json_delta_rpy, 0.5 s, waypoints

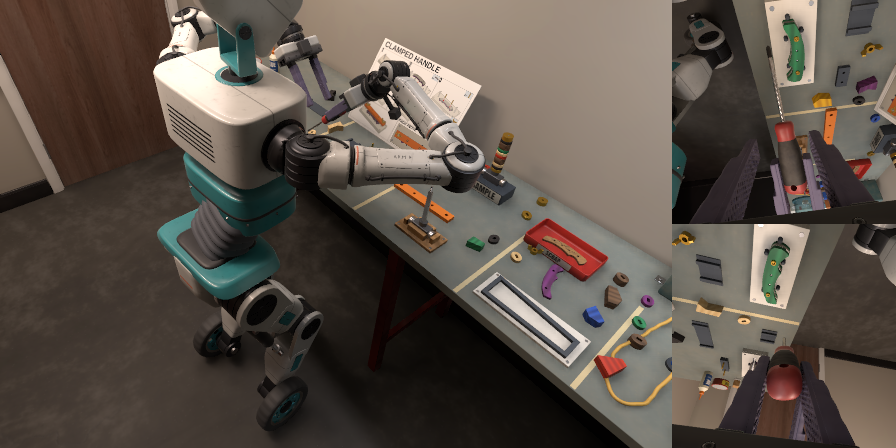R 384 9 221, 0 71 -71, -100 0 0, 33. L 385 84 233, -4 -64 -77, 100 -7 0, 56. Base. Camera -446 -780 889, 53 49 -70, 71 -71 5

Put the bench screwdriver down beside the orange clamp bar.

{"right": {"position": {"x": 0.1, "y": -0.1, "z": 0.1}, "grip": 0.00}, "left": {"position": {"x": 0.3, "y": -42.7, "z": -41.1}, "rotation": {"roll": -2.0, "pitch": 0.4, "yaw": 3.5}}}
